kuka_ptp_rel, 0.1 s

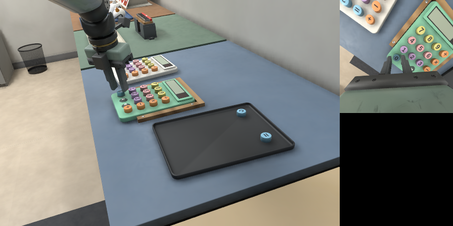R joints -66 69 -6 47 4 55 17, 374 663 46, 11 12 -99, 71 -70 -1, 26. Torso joints 518. Camera 312 -73 369, 22 83 -51, 95 -31 -10

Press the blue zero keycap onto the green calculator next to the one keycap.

PTP_REL {A1 0.11, A2 0.42, A3 0.01, A4 -0.99, A5 -0.01, A6 0.56, A7 -0.03}
